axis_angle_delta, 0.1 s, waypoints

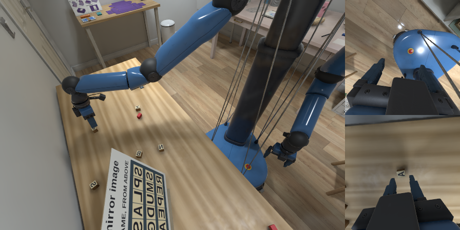R 491 -696 841, 10 -4 -99, -40 -92 0, 38. L 134 211 575, 0 0 -100, -8 -100 0, 94. Base. Camera 703 -89 1448, -54 -33 -77, -46 88 -6

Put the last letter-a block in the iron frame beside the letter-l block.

right position: 0.4 0.1 -1.7; rotation: -0.09 -0.01 -1.00 0.4
left position: 0.0 0.0 0.0; rotation: -0.59 -0.79 0.18 0.6
base: 0.0 0.0 0.0
